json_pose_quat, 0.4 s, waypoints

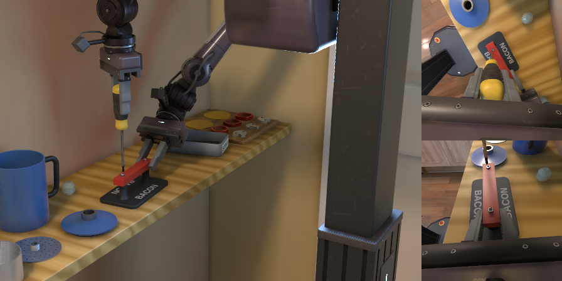R 432 -59 902, -9 83 -56, 99 11 0, 25. L 417 46 1071, 0 0 -100, 87 -49 0, 28. Base. Camera -477 1169 1500, 48 -81 -33, -86 -52 1
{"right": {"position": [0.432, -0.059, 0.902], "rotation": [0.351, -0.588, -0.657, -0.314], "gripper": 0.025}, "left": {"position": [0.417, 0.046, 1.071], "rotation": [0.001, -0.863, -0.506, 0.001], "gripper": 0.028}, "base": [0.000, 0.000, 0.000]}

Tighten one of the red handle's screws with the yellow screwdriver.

{"right": {"gripper": 0.001}, "left": {"position": [0.420, 0.045, 1.071], "rotation": [0.001, -0.561, -0.828, 0.002], "gripper": 0.000}}
